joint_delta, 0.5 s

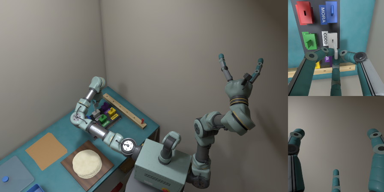R joints 164 -16 34 57 33 -147 165, 230 -145 982, 96 21 18, 27 -86 -44, 142, tips 0 -82 147, 71 41 147, -71 41 147. L joints 105 87 -88 92 -155 145 43, 338 626 203, -8 15 -98, -15 98 16, 3, tips 0 9 146, 10 -6 146, -7 -4 146. Torso joints 382. Base. Camera -511 -8 1533, 62 19 -76, 37 -93 7

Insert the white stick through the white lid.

Ri500500500m500500500 L486505499508523470527497t501488493i486511490m512507493 B500500500
